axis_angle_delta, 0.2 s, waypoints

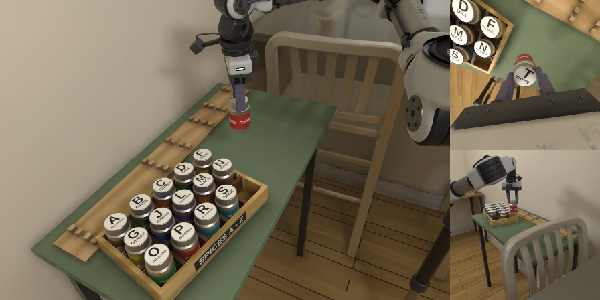R 643 -13 187, 1 -2 -100, 59 -80 2, 43. Base. Camera 297 578 585, 44 -65 -62, -86 -51 -7

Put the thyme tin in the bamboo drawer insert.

position: -2.6 4.3 0.0; rotation: 0.98 -0.14 0.17 0.5; gripper: 3.4
base: 0.0 0.0 0.0
